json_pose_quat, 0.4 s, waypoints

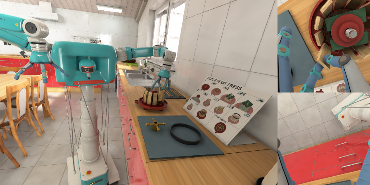R 372 -240 245, 1 0 -100, -13 99 0, 126, tips 0 -95 108, 95 0 109, 0 95 109, -93 0 110. L 445 413 172, -1 -13 -99, -100 -2 1, 2, tips 0 9 122, 76 0 122, 0 -7 123, -76 0 122. Base. Camera 1104 -155 416, -81 48 -32, 49 87 8
{"right": {"position": [0.372, -0.240, 0.245], "rotation": [0.003, -0.063, 0.998, 0.000], "gripper": 0.126, "thumb": [0.000, -0.095, 0.108], "index": [0.095, 0.000, 0.109], "middle": [0.000, 0.095, 0.109], "ring": [-0.093, 0.000, 0.110]}, "left": {"position": [0.445, 0.413, 0.172], "rotation": [0.050, 0.713, -0.698, 0.044], "gripper": 0.002, "thumb": [0.000, 0.009, 0.122], "index": [0.076, 0.000, 0.122], "middle": [0.000, -0.007, 0.123], "ring": [-0.076, 0.000, 0.122]}, "base": [0.000, 0.000, 0.000]}

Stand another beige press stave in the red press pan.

{"right": {"index": [0.095, 0.000, 0.108], "ring": [-0.095, 0.000, 0.108]}, "left": {"position": [0.445, 0.412, 0.153], "rotation": [0.049, 0.714, -0.697, 0.044], "gripper": 0.000, "thumb": [0.000, -0.006, 0.112], "middle": [0.000, 0.016, 0.107]}}
